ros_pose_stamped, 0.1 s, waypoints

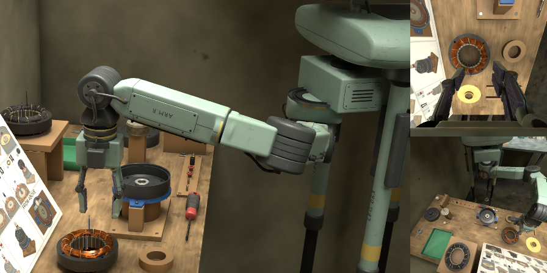R 754 123 138, -1 -1 -100, -92 39 0, 54. Base. Camera 994 1333 768, -33 -87 -36, -94 33 6
pose: {position: {x: 0.7544, y: 0.1233, z: 0.1380}, orientation: {x: 0.553, y: -0.833, z: 0.001, w: 0.004}}
gripper: {position: 0.0542}
base: {forward: 0.0000, left: 0.0000, turn_left: 0.000}

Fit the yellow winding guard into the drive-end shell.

pose: {position: {x: 0.8013, y: 0.1836, z: 0.1249}, orientation: {x: 0.551, y: -0.835, z: 0.002, w: 0.000}}
base: {forward: -0.0002, left: 0.0004, turn_left: 0.000}
